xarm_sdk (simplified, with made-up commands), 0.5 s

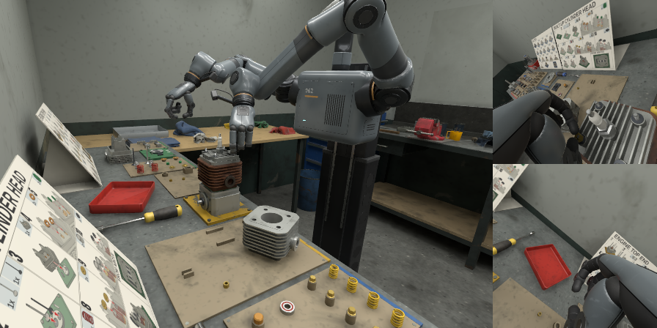R 528 -327 237, 0 0 -100, 100 -10 0, 9, tips 17 28 107, 26 64 109, 6 43 74, -13 40 67. L 515 -5 180, 0 -1 -100, -60 -80 1, 0, tips 15 -35 107, 25 -53 108, 6 -44 65, -13 -41 58. Base. Camera 977 583 379, -62 -73 -29, -77 64 4
right.set_servo_cartesian([527.8, -327.1, 237.0, -179.8, 0.1, 84.3])
right.set_gripper_position(81)
right.move_thumb(17.4, 28.3, 107.3)
right.move_index(25.6, 64.5, 108.7)
right.move_middle(5.6, 43.3, 74.4)
right.move_ring(-13.1, 40.2, 66.6)
left.set_servo_cartesian([515.2, -5.1, 179.9, 179.5, -0.4, -37.0])
left.set_gripper_position(0)
left.move_thumb(14.8, -35.3, 106.9)
left.move_index(24.5, -53.1, 108.0)
left.move_middle(5.6, -43.8, 65.5)
left.move_ring(-13.3, -40.9, 58.1)
base.move(0.0, 0.0, 0.0)

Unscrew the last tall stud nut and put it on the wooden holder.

right.set_servo_cartesian([528.5, -327.5, 236.4, -179.7, 0.0, 84.4])
right.move_thumb(17.5, 27.4, 107.3)
right.move_index(25.7, 64.4, 108.8)
right.move_middle(5.6, 43.5, 74.1)
right.move_ring(-13.2, 40.2, 66.1)
left.set_servo_cartesian([514.3, -11.1, 180.1, 179.7, 0.2, 1.1])
left.set_gripper_position(2)
left.move_thumb(18.4, -44.7, 103.5)
left.move_index(23.5, -45.0, 104.0)
left.move_middle(5.6, -44.8, 64.0)
left.move_ring(-13.3, -41.8, 57.1)
base.move(0.1, 0.0, 0.0)
